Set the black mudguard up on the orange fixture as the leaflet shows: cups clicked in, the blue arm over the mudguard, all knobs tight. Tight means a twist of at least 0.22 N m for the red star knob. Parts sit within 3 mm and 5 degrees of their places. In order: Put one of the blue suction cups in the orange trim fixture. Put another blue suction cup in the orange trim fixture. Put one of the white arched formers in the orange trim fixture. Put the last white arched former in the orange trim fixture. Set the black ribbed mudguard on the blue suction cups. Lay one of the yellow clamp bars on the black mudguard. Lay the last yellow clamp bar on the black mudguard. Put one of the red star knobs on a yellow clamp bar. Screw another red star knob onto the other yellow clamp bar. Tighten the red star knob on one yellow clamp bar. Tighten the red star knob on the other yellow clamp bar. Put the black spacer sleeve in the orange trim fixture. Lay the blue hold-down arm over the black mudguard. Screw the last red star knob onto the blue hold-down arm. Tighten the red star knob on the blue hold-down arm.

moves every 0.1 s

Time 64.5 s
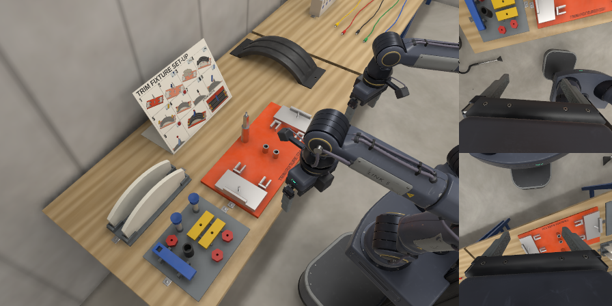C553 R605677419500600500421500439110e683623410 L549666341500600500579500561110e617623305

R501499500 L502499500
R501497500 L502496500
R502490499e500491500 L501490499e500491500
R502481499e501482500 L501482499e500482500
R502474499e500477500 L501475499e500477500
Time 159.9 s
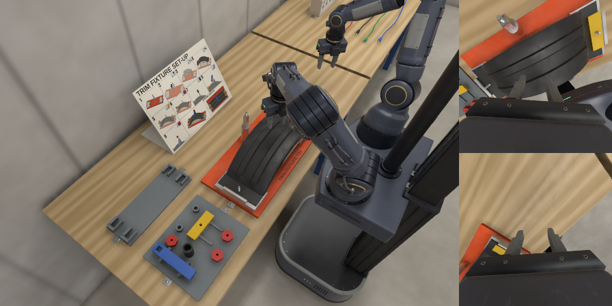C553 R609717528500600500599500515050e661612492 L544712436500600501593499536041e551620365

L460502445499519501500
L460505445499519501500
L458508446500519500500
L458510448500520500500
L457513449500520501500e498508483
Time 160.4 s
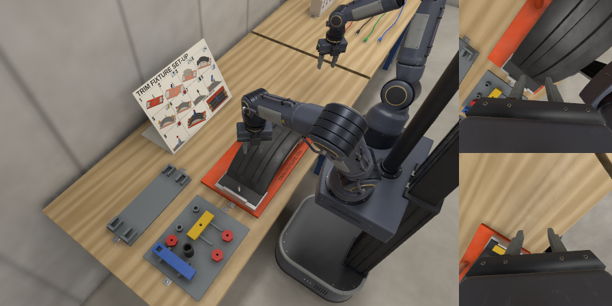C553 R609718528500600500599500515050e661613492 L522715408501600501600499502041e560618351

L456516449499520501500
L455518450499519501500
L455518450500519501500
L456517450500520501500
L457517452499519500500
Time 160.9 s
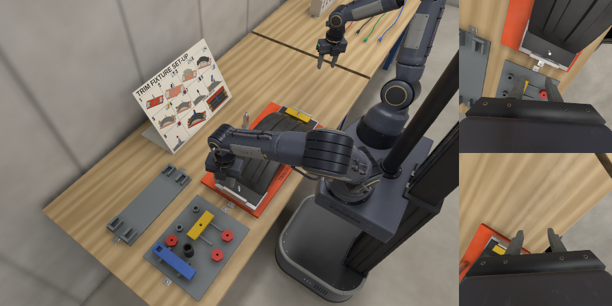C553 R608718528500600500599500515050e661613492 L498724381500600501594500467041e554626342

L458518454499521500500e479529480
L460519455500522501500e479532479
L469522464500515501500
L478524475500507501500
L488520488
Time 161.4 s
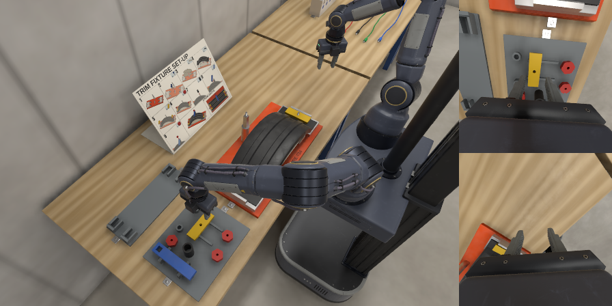C553 R608717528500600500599500515050e661612492 L480735361501600501581500442041e544641333

L496513496
L500506500
hold
hold
hold
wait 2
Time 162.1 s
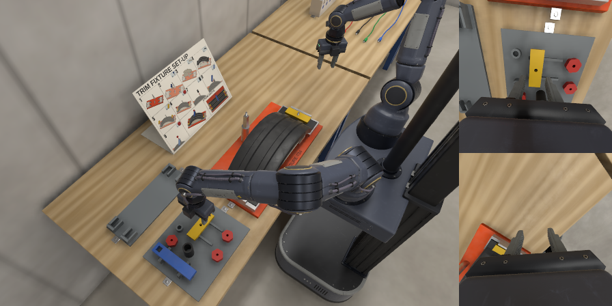C553 R608717528500600500599500515050e661612492 L478739360500600500581500441041e542643332

L502499501
L502499502
hold
hold
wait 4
L502513499
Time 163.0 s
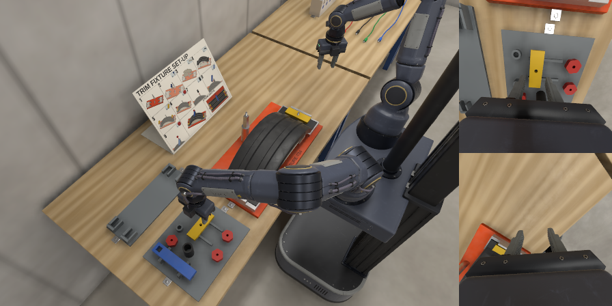C553 R608717528500600500599500515050e661612492 L478739360500600500581500442041e542643333

L502526499
L502529499
L501524500
L501517500
L501511500
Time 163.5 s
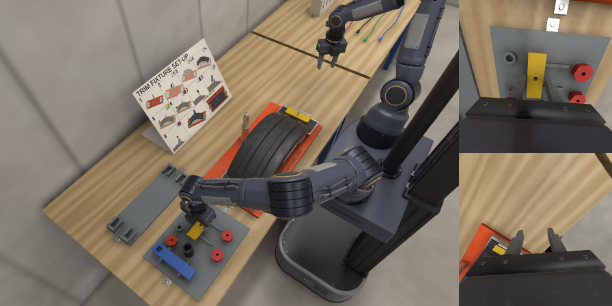C553 R608717528500600500599500515050e661612492 L479752360500600500581500441041e538650332

L502505500
hold
L501499500
L501499500499500500460
L501499500
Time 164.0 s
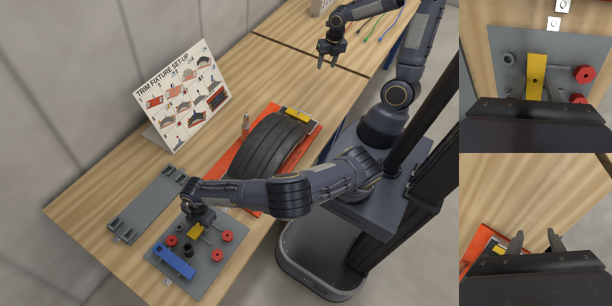C553 R608717528500600500599500515050e661612492 L479753360500600500581500442041e537650332

L501499500500500500500
hold
hold
hold
L501487500
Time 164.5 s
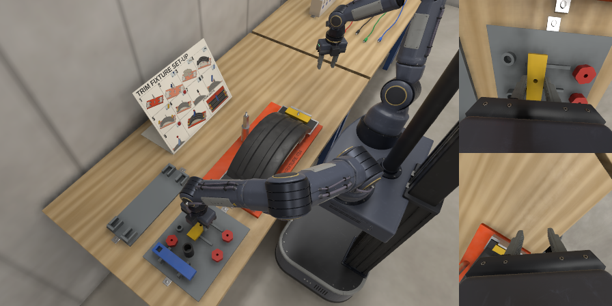C553 R608717528500600500599500515050e661612492 L479753360500600500581500442035e537650332

L501475500
L501468500e511486499
L502467501
L505467504
L509470507500498500500
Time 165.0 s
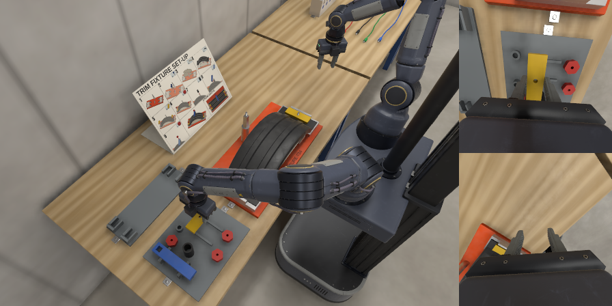C553 R608717528500600500599500515050e661613492 L480737361500600500581500442035e543642333

L512478509500490500500
L514486510500481500500
L517492513500474500500
L520495516500471500500
L524496519500470500500
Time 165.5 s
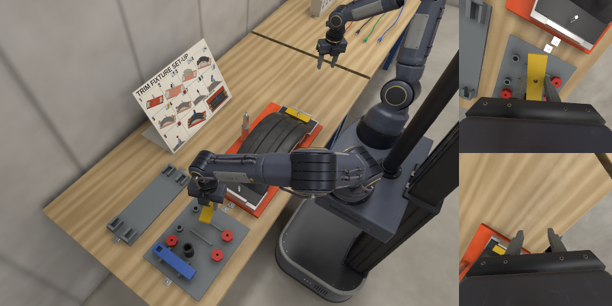C553 R608717528500600500599500515050e661613492 L488731368500600500598500479035e548633337

L526497521500469500500
L525497520501469500500
L525497521501469500500e509489509
L525497520500470499500
L526498521500470499500
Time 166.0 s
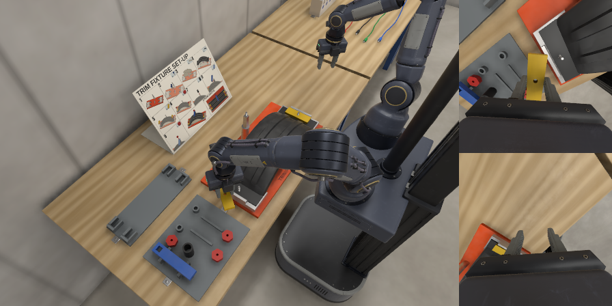C553 R608717528500600500599500515050e661613492 L501730379500600500594500534035e553626343

L526498520500469500500
L524498519500468500500
L520498515500469500500
L516501512501471500500
L515507511501480500500
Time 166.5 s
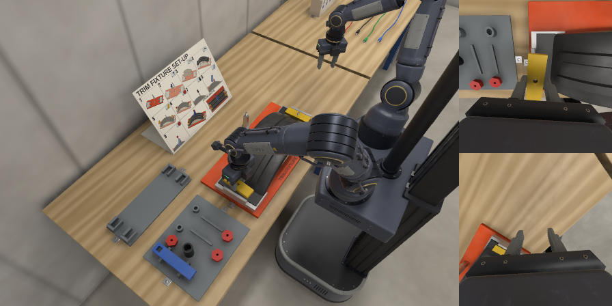C553 R609718528500600500599500515050e661613492 L512731387500600500562500578035e557621348

L515511512500490500500
L511512508
L505510504
L501506500
hold
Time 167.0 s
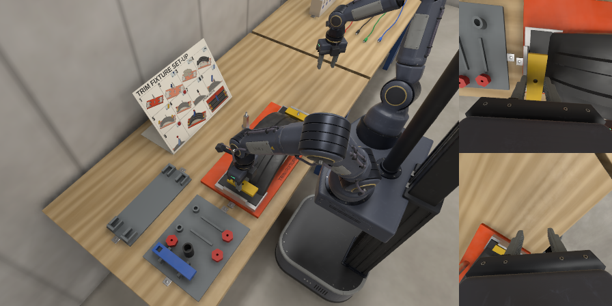C553 R608718528500600500599500515050e661613492 L515736390500600500558500581035e554622350

hold
hold
hold
hold
L501499499
hold
L501500499
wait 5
L496504503500499500500
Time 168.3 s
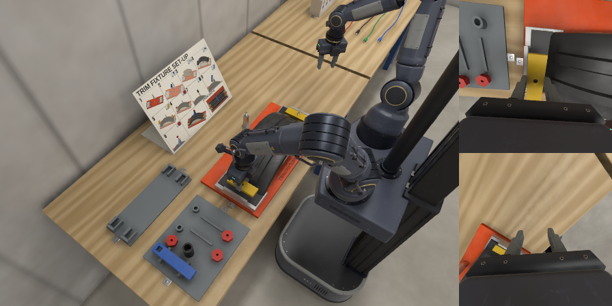C553 R608718528500600500599500515050e661613492 L515736390500600500559500581035e554622350

L491509506
L492511506
L497509503
L500506500
L501504499
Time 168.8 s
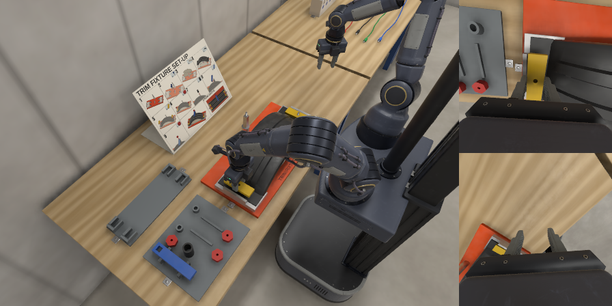C553 R608718528500600500599500515050e661613492 L512741392500600500558500582035e548626351

hold
L501500500e498502497
hold
hold
L501504500
